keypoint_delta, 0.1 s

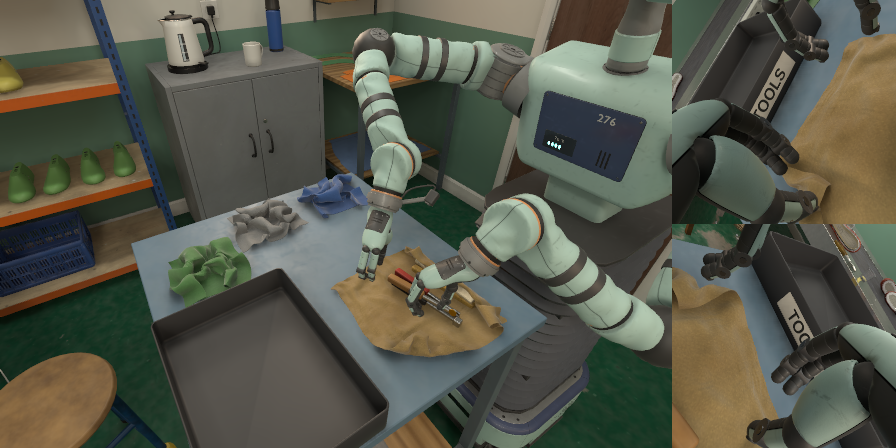R 70 500 520, 0 100 0, -48 0 -87, 33, tips 13 16 105, 18 63 105, 3 62 105. L 156 499 425, -1 100 -1, 99 2 13, 25, tips 13 -20 105, 18 -57 105, 4 -58 105. Base. Camera 576, -1 60 80, 100 1 0

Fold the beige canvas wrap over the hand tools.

R492502498506499516504500484t500493500i500507500m500507500 L504503501492501498492498496t500500500i500499500m500500500 B500500500
